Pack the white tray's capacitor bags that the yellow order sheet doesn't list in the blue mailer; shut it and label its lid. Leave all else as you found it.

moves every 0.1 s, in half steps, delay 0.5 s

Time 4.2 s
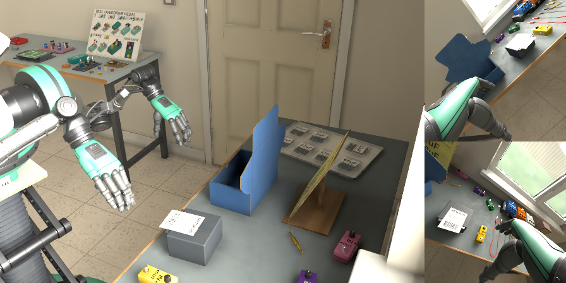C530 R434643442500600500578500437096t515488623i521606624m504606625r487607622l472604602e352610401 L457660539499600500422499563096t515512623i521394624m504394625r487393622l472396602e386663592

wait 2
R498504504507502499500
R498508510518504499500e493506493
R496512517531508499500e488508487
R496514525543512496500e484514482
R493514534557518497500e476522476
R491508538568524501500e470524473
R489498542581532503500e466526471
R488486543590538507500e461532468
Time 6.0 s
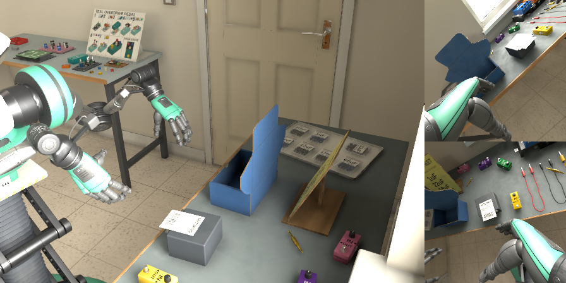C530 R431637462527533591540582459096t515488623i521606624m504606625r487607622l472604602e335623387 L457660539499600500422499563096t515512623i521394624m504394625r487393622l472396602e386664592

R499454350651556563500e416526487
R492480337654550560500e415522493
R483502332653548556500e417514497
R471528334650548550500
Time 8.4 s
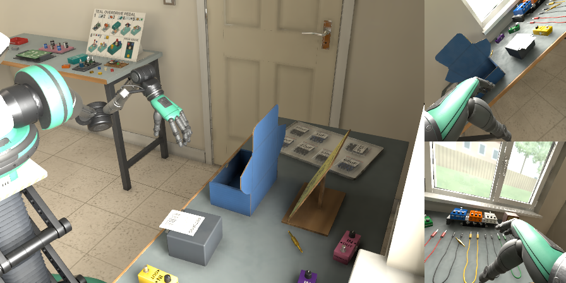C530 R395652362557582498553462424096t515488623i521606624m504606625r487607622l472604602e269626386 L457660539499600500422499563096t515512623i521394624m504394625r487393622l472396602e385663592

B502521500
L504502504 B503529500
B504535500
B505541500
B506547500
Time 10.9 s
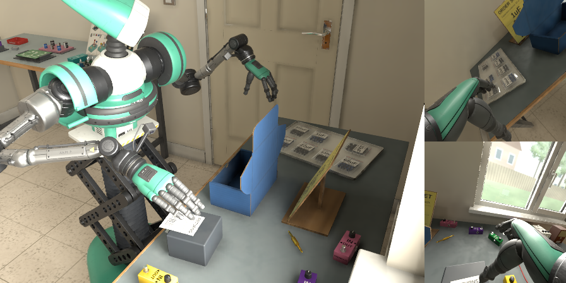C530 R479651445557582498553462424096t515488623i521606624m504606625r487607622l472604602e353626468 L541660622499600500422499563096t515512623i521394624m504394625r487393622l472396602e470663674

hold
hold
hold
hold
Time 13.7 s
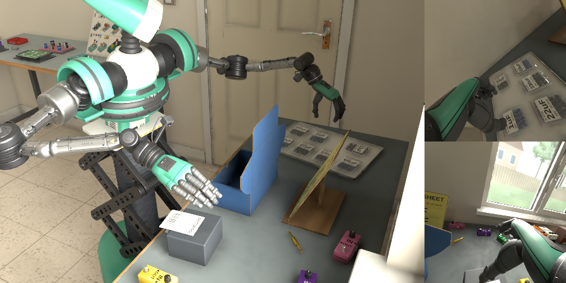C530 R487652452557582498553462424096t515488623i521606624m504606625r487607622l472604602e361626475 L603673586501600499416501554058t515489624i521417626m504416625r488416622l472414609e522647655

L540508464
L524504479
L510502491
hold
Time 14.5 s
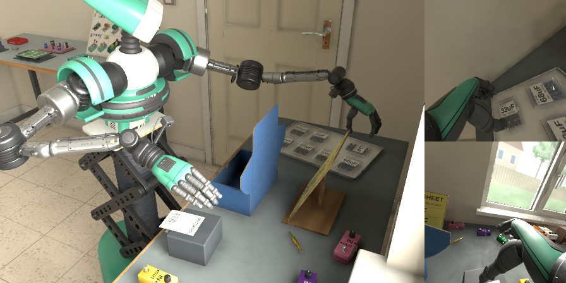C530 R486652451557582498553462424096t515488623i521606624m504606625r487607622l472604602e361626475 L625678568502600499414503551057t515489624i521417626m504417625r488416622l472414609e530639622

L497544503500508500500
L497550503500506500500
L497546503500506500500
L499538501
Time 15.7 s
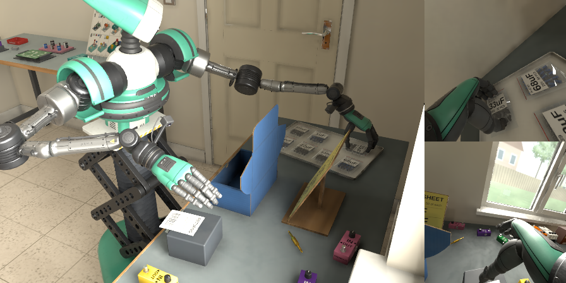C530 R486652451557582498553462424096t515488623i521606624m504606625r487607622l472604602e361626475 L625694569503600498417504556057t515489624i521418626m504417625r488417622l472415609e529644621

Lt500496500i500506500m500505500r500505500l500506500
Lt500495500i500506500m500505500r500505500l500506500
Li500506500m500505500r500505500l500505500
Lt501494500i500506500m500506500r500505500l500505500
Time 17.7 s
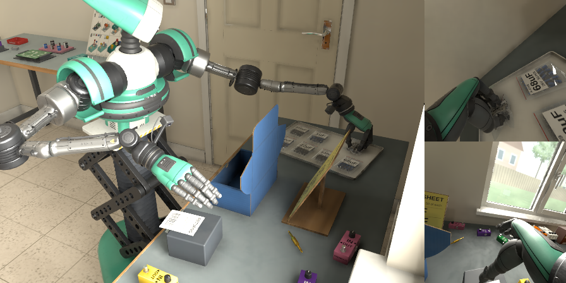C530 R486652451557582498553462424096t515488623i521606624m504606625r487607622l472604602e361626475 L625694569503600498417504556018t514481624i521450626m504446626r487448622l472449609e528644621

Lt502480496i499507497m500505498
L501500501t502482496m500505499
L501494501
L500480500
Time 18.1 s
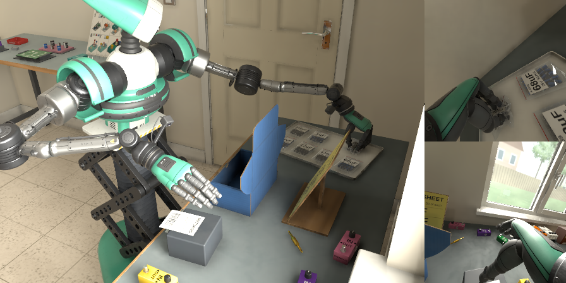C530 R486652451557582498553462424096t515488623i521606624m504606625r487607622l472604602e361626475 L625694569503600498417504556013t514480624i521454624m504450625r487453621l472451609e528644621

L500466500t501487497m501504498
L500448500t501487497
L500434500
L499422501
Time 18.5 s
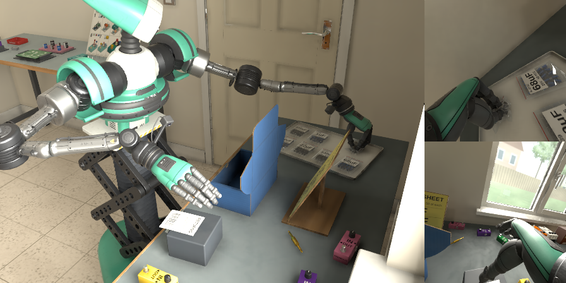C530 R486652451557582498553462424096t515488623i521606624m504606625r487607622l472604602e361626475 L625694569503600498417503556002t515470624i521454624m504453625r487453621l472451609e529644621

L499418501t501487496
L499422499
L499432499
L500450500
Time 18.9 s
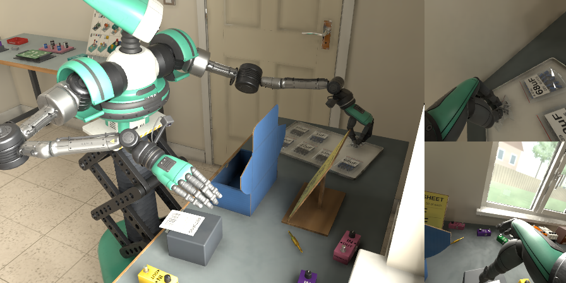C530 R487652451557582498553462424096t515488623i521606624m504606625r487607622l472604602e361626475 L625684569503600498417504556001t515469624i521453624m505453625r487453621l472451609e529642622

L500468500
L499486501
hold
hold
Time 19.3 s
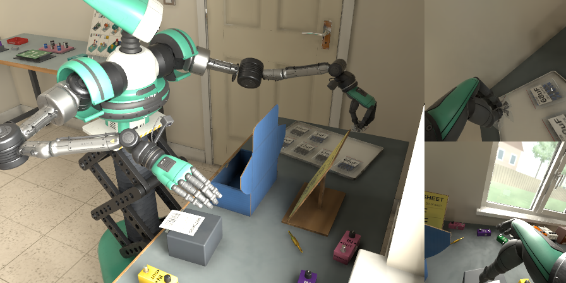C530 R486652451557582498553462424096t515488623i521606624m504606625r487607622l472604602e361626475 L625668569503600498417504556001t515469624i521453625m505453625r487453621l472451609e531637623

hold
hold
hold
hold
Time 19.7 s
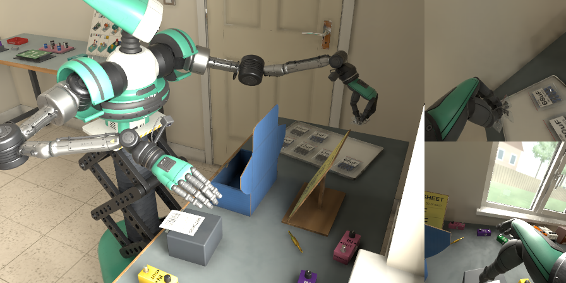C530 R486652451557582498553462424096t515488623i521606624m504606625r487607622l472604602e361626475 L625664569503600498417504556000t515468624i521453625m505453625r487453621l472451609e532635623

hold
hold
hold
hold
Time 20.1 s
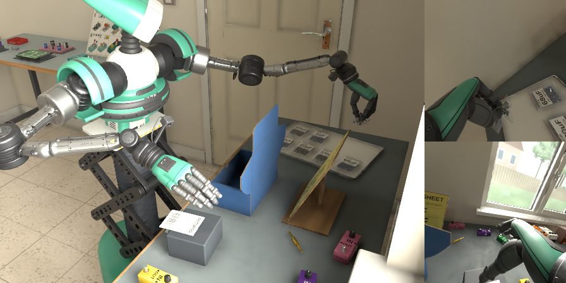C530 R486652451557582498553462424096t515488623i521606624m504606625r487607622l472604602e361626475 L625664569503600498417504556000t515468624i521453625m505453625r487453621l472451609e532635623

hold
L490498498
L475498496
L452498495500498500500e491532546
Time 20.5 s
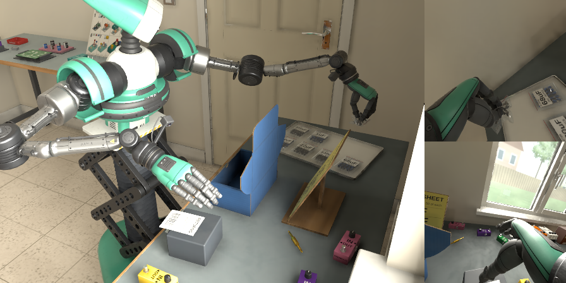C530 R486652451557582498553462424096t515488623i521606624m504606625r487607622l472604602e361626475 L625664569503600498417504556000t515468623i521453625m505453625r487453621l472451609e532635623

L430500494
L411500491
L400500488499498501500
L394500488
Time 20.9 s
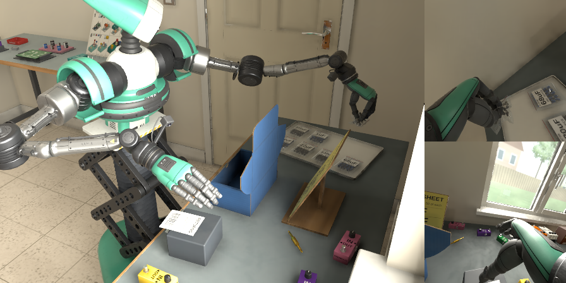C530 R487652451557582498553462424096t515488623i521606624m504606625r487607622l472604602e361626475 L622664568503600498417504556000t515468623i521453625m505453625r487453621l472451609e531637625

L394500488500498503500
L394498488
L394500488500498503500
L394500488
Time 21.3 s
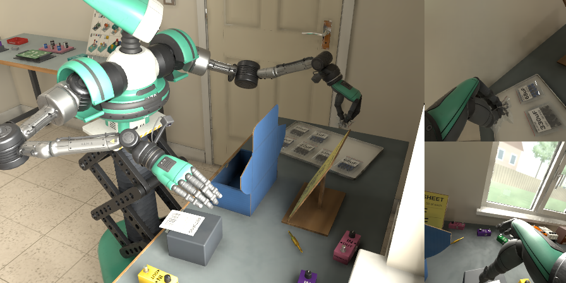C530 R487652452557582498553462424096t515488623i521606624m504606625r487607622l472604602e361626475 L605664567504600498416504554000t515468623i521453625m505453625r487453621l472451609e527646638

L394500488501498501500
L394500488501496501500
L394500488e491506511
L396500486
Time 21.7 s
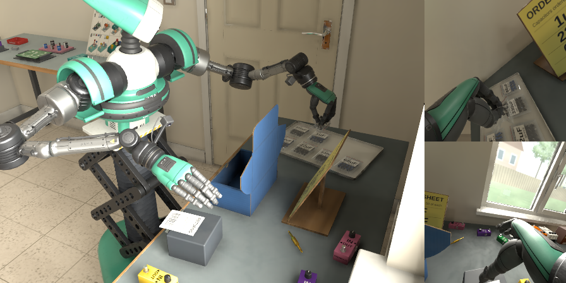C530 R486652451557582498553462424096t515488623i521606624m504606625r487607622l472604602e361626475 L583664564504600498415504553000t515468623i521453625m505453625r487453621l472451609e523650647

L400498482500498503500
L407500468
L419500455500498500500
L429500437500500497500
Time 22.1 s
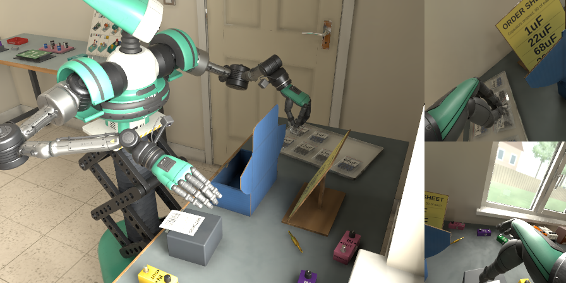C530 R486652451557582498553462424096t515488623i521606624m504606625r487607622l472604602e361626475 L561664561504600498414504551000t515468623i521453625m505453625r487453621l472451609e520652651

L440498422499500496500
L445498412497500497500
L448500410497500497500
L449500408496500496500
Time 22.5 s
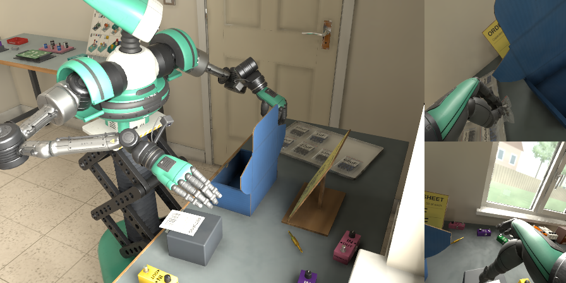C530 R486652452557582498553462424096t515488623i521606624m504606625r487607622l472604602e361626475 L541664555504600498414504550000t515468623i521452625m505453625r487453621l472451609e520656645

L449500408496500496500e490498406
L449500408496500496500e486492410
L449502411496500496500
L452510417496502496500
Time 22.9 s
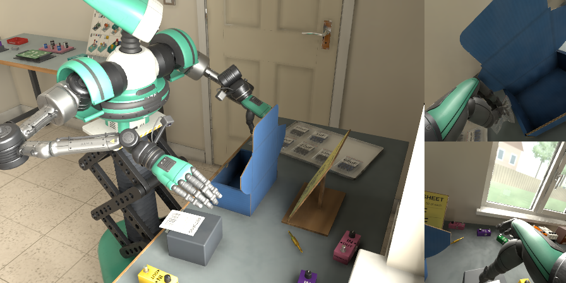C530 R486652451557582498553462424096t515488623i521606624m504606625r487607622l472604602e361626475 L529664538507600497414507550000t515467623i521452625m505453625r487453621l472451609e520660625

L460524426
L472546445499500499500
L482568462499500499500
L493582480e487524509
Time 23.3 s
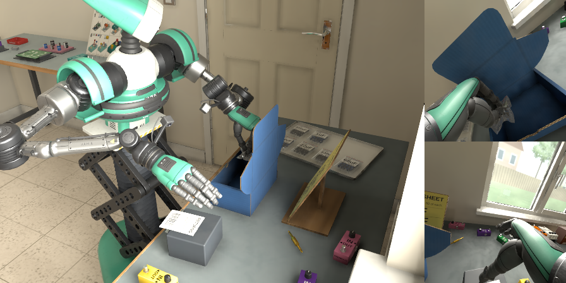C530 R487651451557582498553462424096t515488623i521606624m504606625r487607622l472604602e361626475 L519664518510599495414511550000t515467623i521452625m505453625r487453621l472451609e517659605

L499584490e491524519
L503572497e492522521
L501556501e492516518
L500534503
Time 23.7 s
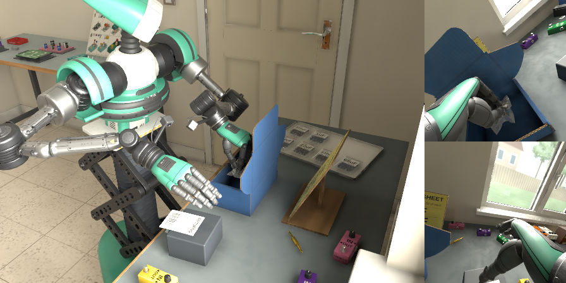C530 R486652451557582498553462424096t515488623i521606624m504606625r487607622l472604602e361626475 L512673506512599494414513550000t516467623i521452625m505453625r487453621l472451609e511661597

L500514500t501489497
L500506500t500493498i500502499m499498499r500495501l499495501
L500504500t500501500i500488502m499488500r499486501l499489501
Lt499506501i500482501m499479502r500483500l500481500
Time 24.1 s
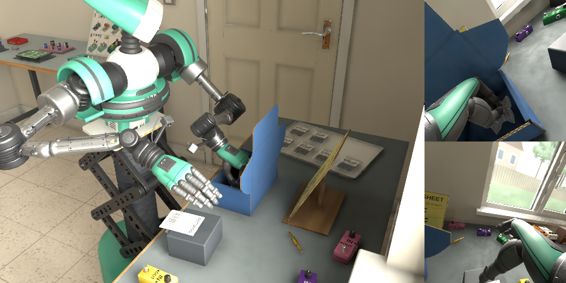C530 R486652451557582498553462424096t515488623i521606624m504606625r487607622l472604602e361626475 L512689504512599494414513550000t516467623i521452625m505453625r487453621l472451609e509665600

Lt499508502i499483501m500484501
Lt500506501i500489499m500490500r501491500l501491499
Ll501496500
L500496500r500497500l501498500
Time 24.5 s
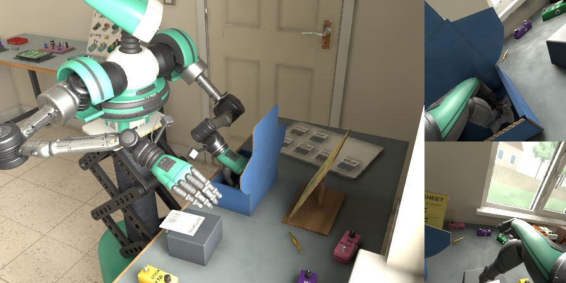C530 R486652451557582498553462424096t515488623i521606624m504606625r487607622l472604602e361626475 L512691504512599493414514550001t515466623i521450625m504449625r487448622l471446610e509666601

L500490500
L500478500
L499464501
L496446501
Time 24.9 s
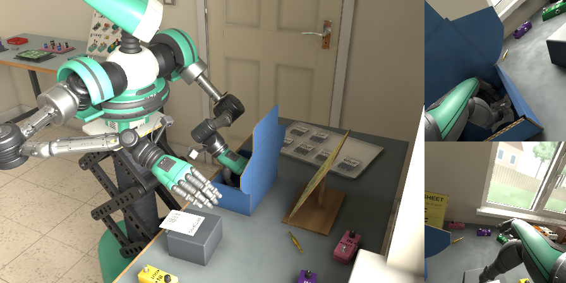C530 R486652451557582498553462424096t515488623i521606624m504606625r487607622l472604602e361626475 L512691505512599493414514550025t515473624i521433625m504433626r488433622l472431609e508666601

L496432501t500503500i500497500m500497500r500497500l500497500
L494426503t500509500i500491500m500491500r500491500l500491500
L493432504e511474479
L493450504
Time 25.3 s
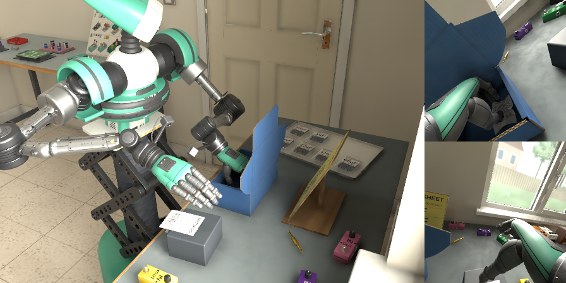C530 R486652451557582498553462424096t515488623i521606624m504606625r487607622l472604602e361626475 L512687505512599493415514550026t515474624i521432625m504432625r487432622l473430609e509665600

L496468504
L497484503
hold
hold
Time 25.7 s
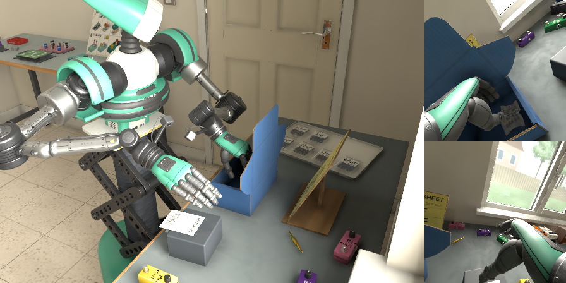C530 R486652451557582498553462424096t515488623i521606624m504606625r487607622l472604602e361626475 L511673505512599493414514550040t515480624i521425625m504425626r487425622l473423610e511660596

hold
hold
L505500512t500503500i500497500m500497500r500497500l500497500
L513500523t500507500i500493500m500493500r500493500l500495500
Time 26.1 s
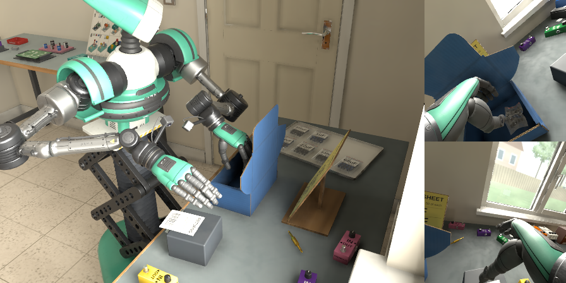C530 R486652451557582498553462424096t515488623i521606624m504606625r487607622l472604602e361626475 L510668505512599493414514550044t515482624i521424625m504423626r487423622l473421609e511659594

L523500544501500501500l500495500
L531498561l500496500
L540500577503500503500l500497500
L547498587503500506500e527504583
L548500592503500506500e525500593
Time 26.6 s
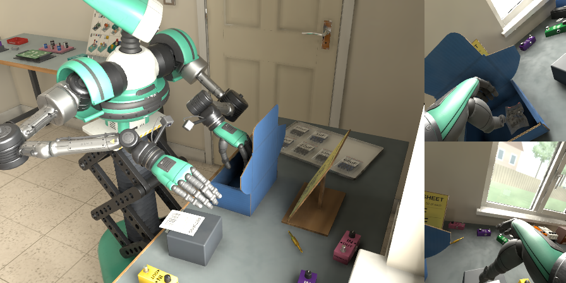C530 R486652451557582498553462424096t515488623i521606624m504606625r487607622l472604602e361626475 L511669508512599493414514550049t515485624i521421625m504421626r487420622l473419609e512659596

L549500593504500504500
L548498592504498504500
L548498592
L548498592503500503500
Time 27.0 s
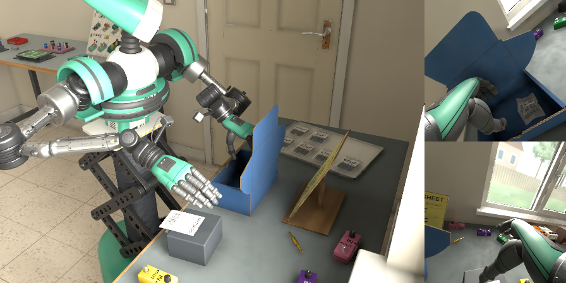C530 R486652451557582498553462424096t515488623i521606624m504606625r487607622l472604602e361626475 L519669523509599494414511550058t515489624i521417625m504417625r487416622l472414609e517661611

L551500589504500504500
L560500575504500504500e498468591
L569502559
L582502539501500501500
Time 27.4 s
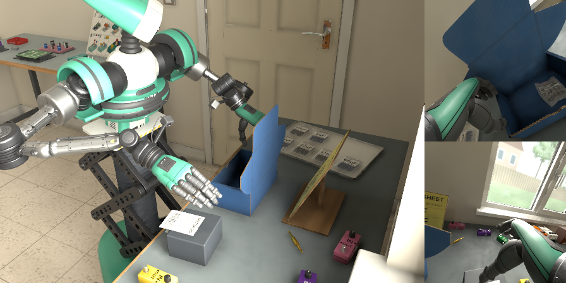C530 R486652451557582498553462424096t515488623i521606624m504606625r487607622l472604602e361626475 L529668542506600496414507550058t515489624i521417625m504417625r487416622l472414609e519660632

L591504523
L600504512
L603504507
L602504505
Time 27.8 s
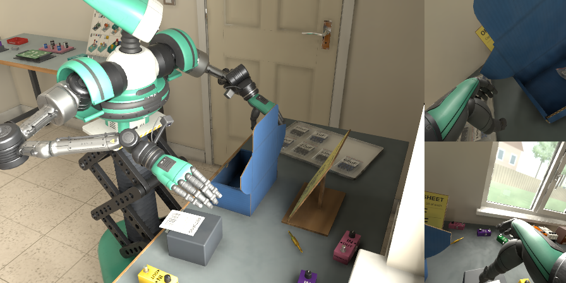C530 R486651452557582498553462424096t515488623i521606624m504606625r487607622l472604602e361626475 L542669558504600498414504550058t515489624i521417625m504417625r487416622l472414609e519655651

L602506505
L603506504
L602506505
L592506503
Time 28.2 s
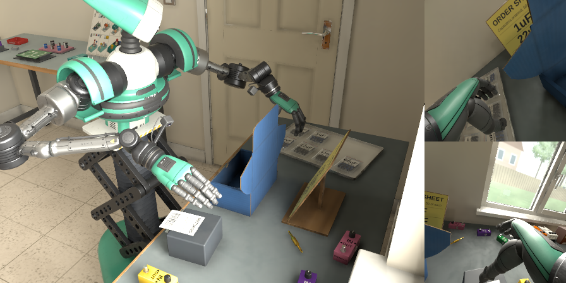C530 R486652451557582498553462424096t515488623i521606624m504606625r487607622l472604602e361626475 L562670562503600499414503550058t515489624i521417625m504417625r487416622l472414609e520652653

L578504502
L555502501
L535500500
L516500499
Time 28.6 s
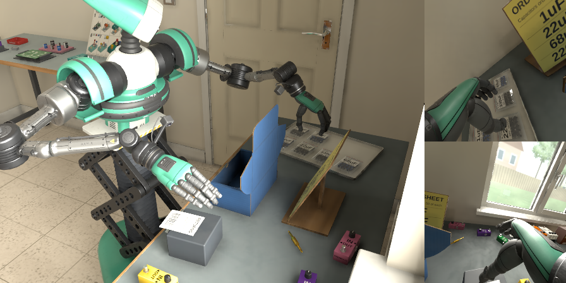C530 R486652451557582498553462424096t515488623i521606624m504606625r487607622l472604602e361626475 L584671563502600499414503550058t515489624i521417625m504417625r487416622l472414609e523650647

hold
hold
hold
L497508497
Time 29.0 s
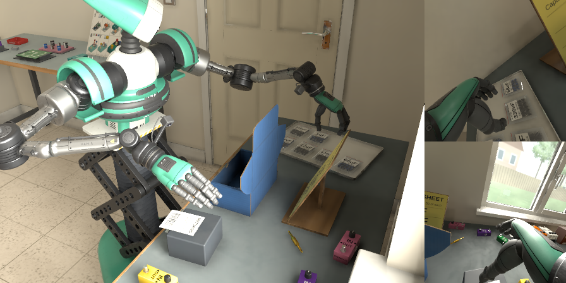C530 R487652451557582498553462424096t515488623i521606624m504606625r487607622l472604602e361626475 L597672564503600499414503550058t515489624i521417625m504417625r487416622l472414609e525649641

L495520494500502500500
L491536490500506500500
L488548484500508500500
L484558482500508500500
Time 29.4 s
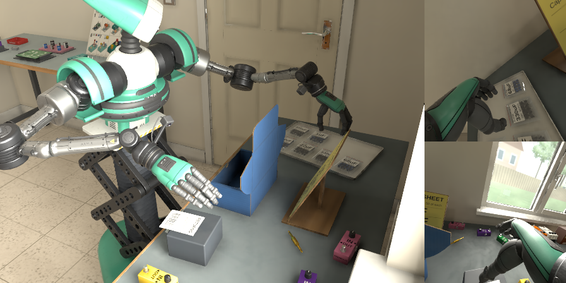C530 R486652451557582498553462424096t515488623i521606624m504606625r487607622l472604602e361626475 L597672564503600499414503550058t515489624i521417625m504417625r487416622l472414609e525649641

L485560484500508500500
L489554488500506500500
L492546491
L496536496500502500500
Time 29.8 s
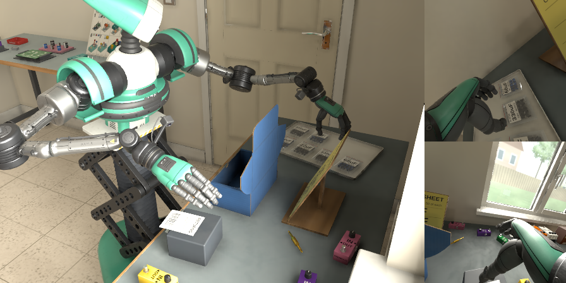C530 R486652451557582498553462424096t515488623i521606624m504606625r487607622l472604602e361626475 L595679561503600499415503553058t515489624i521417625m504417625r487416622l472414609e524652641

L499526499
L501514501
L500506500t500496500i500503500m500503500r500503500l500502500
L500502500t500494500i500505500m500505500r500505500l500504500
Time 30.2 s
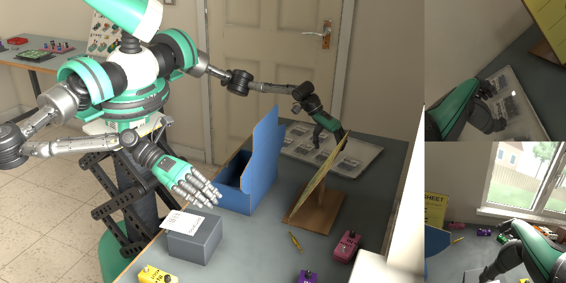C530 R486652451557582498553462424096t515488623i521606624m504606625r487607622l472604602e361626475 L593690559503600499418503557058t515489624i521417625m504417625r487416622l472414609e521656641

L500504500i500505500m500505500r500505500
Lt500495500i500505500m500505500r500505500l500504500
Li500505500m500505500r500505500l500504500
L500504500i500505500m500506500r500505500
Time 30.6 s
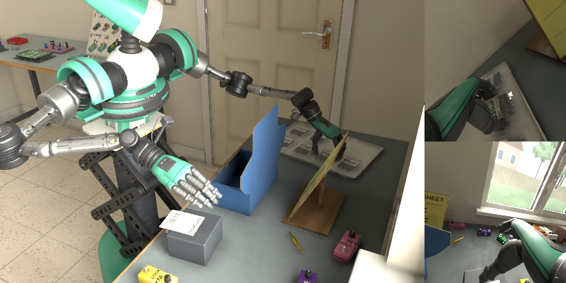C530 R486652451557582498553462424096t515488623i521606624m504606625r487607622l472604602e361626475 L593694558503600499418503557057t515489624i521417625m504417626r487417622l472414610e521657640

Lt500496500i500505500m500506500r500505500l500504500
Lt500496500i500505500m500506499r500505500l500504500
Lt500495500i500504500m500506499r500505500
Li500505500m500506500r500505500l500504500
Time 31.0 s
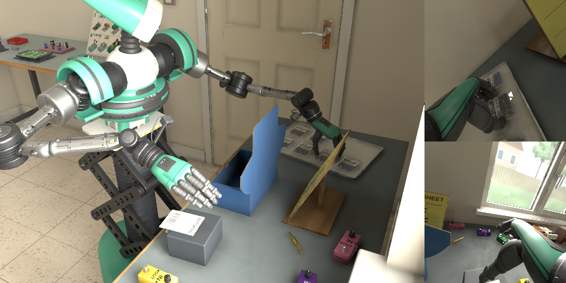C530 R486652451557582498553462424096t515488623i521606624m504606625r487607622l472604602e361626475 L593694558503600499418503557047t515485624i521423625m504423626r487423622l472420610e521657640

Lt500495500i500505500r500505500l500504500
Lt500495500i500505500m500505500r500505500l500504500
Lt501495500i500505500m500506500r500506500l500504500
Lt501494500i500505500m500506500r500506500l500505500
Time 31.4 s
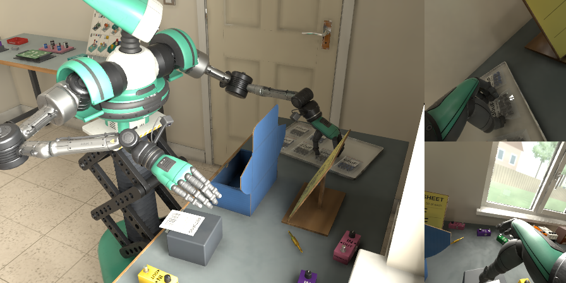C530 R486652452557582498553462424096t515488623i521606624m504606625r487607622l472604602e361626475 L593694558503600499418503557039t515484624i521429625m504430625r487429622l472424610e521657640

Lt501494500i500505500m500506500r500506500l500505500
Lt500494500i500506500m500507499r500506500l500506500
Lt500493500i500506500r500506500l500506500
Lt500493500i500507500m500507500r500506499l500506500
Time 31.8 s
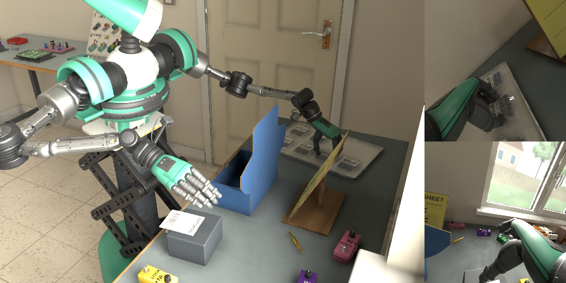C530 R486652452557582498553462424096t515488623i521606624m504606625r487607622l472604602e361626475 L593694558503600499418503557031t514481624i521434626m504435626r487435622l472429610e521657640

Lt500492500i500507500m500506500r500506499l500506500
Lt500498499i500507499m500506499r500506500l500506500
Li500508499m500506499r500505500l501506500
Li500507499m500506500r500505500l501506500
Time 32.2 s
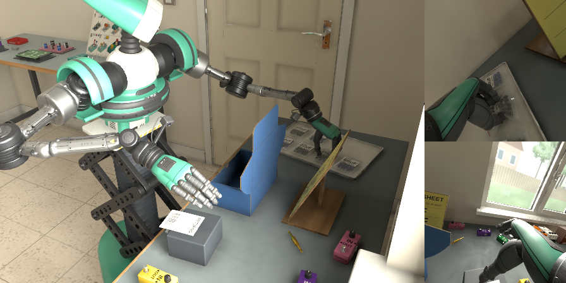C530 R486652451557582498553462424096t515488623i521606624m504606625r487607622l472604602e361626475 L593694558503600499418503557022t515477625i521440626m504442626r487442622l472436610e521657640

Li500506498r500504500l500506500
Lt500494500i499503499m501500500l500506499
Lt501487498i499504498m501501499
Lt501482496i499506497m501501498
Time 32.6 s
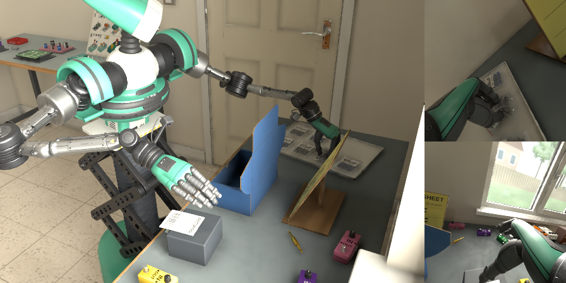C530 R486652451557582498553462424096t515488623i521606624m504606625r487607622l472604602e361626475 L593694558503600499418503557011t515474624i521447626m503448625r487449622l472444610e521657640

Lt501484496i499508497m500503498
L500498500
L500492500
L500480500t502486496m500504499
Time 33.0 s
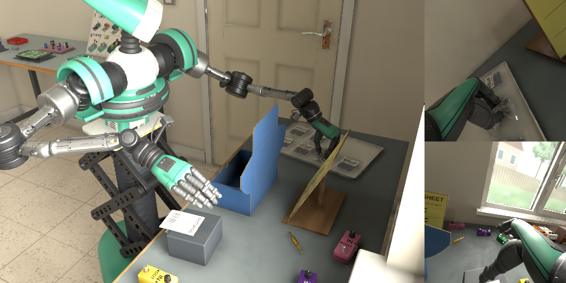C530 R486652451557582498553462424096t515488623i521606624m504606625r487607622l472604602e361626475 L593694558503600499418503557005t515471624i521452625m504451625r487452622l472451609e521657640

L500466500i499508497e508486506
L500448500i499508497
L500434503t502485496m501505499
L500420500i500509497
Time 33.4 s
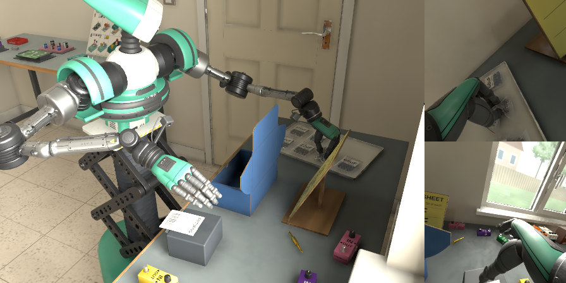C530 R486652451557582498553462424096t515488623i521606624m504606625r487607622l472604602e361626475 L593694558503600499418503557001t514468624i521452625m504451624r487453622l472451609e521657640

L500416500m501505498
L499422499t503484495
L499432501t503483495i498507497
L499450501
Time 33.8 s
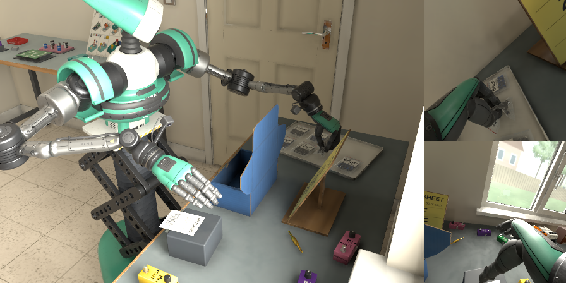C530 R487652451557582498553462424096t515488623i521606624m504606625r487607622l472604602e361626475 L593684558503600499418503557001t514468624i520452625m504452625r487453622l472451609e523653641

L500468500
L500484500
hold
hold
